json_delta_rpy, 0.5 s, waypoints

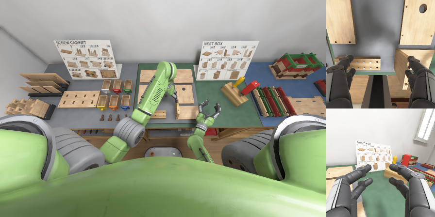R 389 -293 199, 87 -50 0, -49 -85 17, 40, tips 18 -28 146, 18 28 146, -18 28 147, -18 -28 147. L 454 -19 160, 1 -1 -100, 0 -100 1, 124, tips 19 70 147, 18 -70 147, -18 -70 147, -18 70 147. Base. Head 0 65. Camera 92 -1 786, 42 0 -91, 0 -100 0

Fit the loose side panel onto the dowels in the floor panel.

{"right": {"position": {"x": 0.4, "y": 0.0, "z": -0.4}, "grip": 0.32, "thumb": {"thumb_x": 0.0, "thumb_y": -0.2, "thumb_z": 0.1}, "index": {"index_x": 0.0, "index_y": 0.3, "index_z": 0.1}, "middle": {"middle_x": 0.0, "middle_y": 0.2, "middle_z": -0.5}, "ring": {"ring_x": 0.0, "ring_y": -0.4, "ring_z": -0.5}}, "left": {"position": {"x": 131.7, "y": 124.3, "z": -70.1}, "rotation": {"roll": 0.6, "pitch": 0.5, "yaw": 0.5}, "grip": 1.00, "thumb": {"thumb_x": 0.0, "thumb_y": 4.2, "thumb_z": -0.4}, "index": {"index_x": 0.0, "index_y": -3.0, "index_z": 0.0}, "middle": {"middle_x": 0.0, "middle_y": -3.4, "middle_z": 0.0}, "ring": {"ring_x": 0.0, "ring_y": 3.5, "ring_z": 0.0}}, "base": {"forward": -0.1, "left": -0.2, "turn_left": 0.0}}
